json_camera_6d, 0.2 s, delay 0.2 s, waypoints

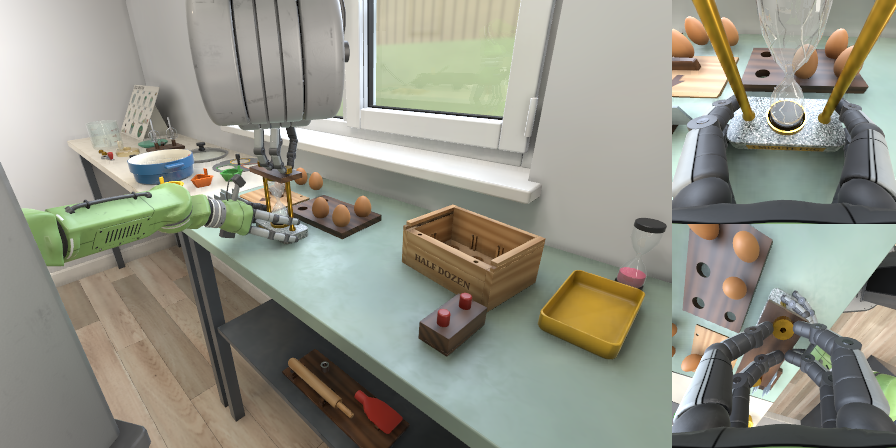R -124 -128 787, 4 90 43, -31 42 -85, 20, tips 19 -18 147, 18 18 146, -18 8 143, -18 -8 144. L -145 -7 872, 68 9 73, 68 29 -67, 102, tips 18 63 149, 18 -55 151, -18 -73 146, -18 79 144. Base. Camera 390, -4 -90 -43
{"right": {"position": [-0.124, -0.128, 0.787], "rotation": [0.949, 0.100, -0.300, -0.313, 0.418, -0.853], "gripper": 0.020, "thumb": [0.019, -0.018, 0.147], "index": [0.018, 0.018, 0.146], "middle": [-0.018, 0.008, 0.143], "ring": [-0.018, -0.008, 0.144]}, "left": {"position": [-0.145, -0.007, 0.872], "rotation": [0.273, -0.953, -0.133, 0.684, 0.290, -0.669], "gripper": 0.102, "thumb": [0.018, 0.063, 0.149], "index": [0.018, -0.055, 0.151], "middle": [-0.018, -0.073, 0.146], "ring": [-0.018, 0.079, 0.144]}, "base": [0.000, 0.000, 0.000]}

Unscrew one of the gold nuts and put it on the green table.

{"right": {"position": [-0.125, -0.125, 0.780], "rotation": [0.997, -0.063, 0.041, 0.064, 0.424, -0.903], "gripper": 0.005, "thumb": [0.018, -0.011, 0.144], "index": [0.018, 0.009, 0.143], "middle": [-0.018, 0.007, 0.144], "ring": [-0.018, -0.007, 0.144]}, "left": {"position": [-0.145, -0.007, 0.872], "rotation": [0.275, -0.952, -0.132, 0.684, 0.290, -0.669], "gripper": 0.087, "thumb": [0.018, 0.059, 0.150], "index": [0.018, -0.038, 0.152], "middle": [-0.018, -0.049, 0.152], "ring": [-0.018, 0.047, 0.153]}, "base": [0.000, 0.000, 0.000]}
